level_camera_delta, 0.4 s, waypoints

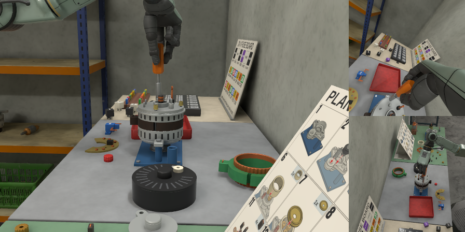R -40 67 905, 1 100 0, 38 0 93, 18, tips 20 37 148, 31 77 150, 8 72 149, -13 51 68. Base. Camera 323, 0 25 97, 100 -2 0

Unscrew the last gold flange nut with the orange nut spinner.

R500499500501454501502t500499500i500501500m500501500r500498500 B500500500
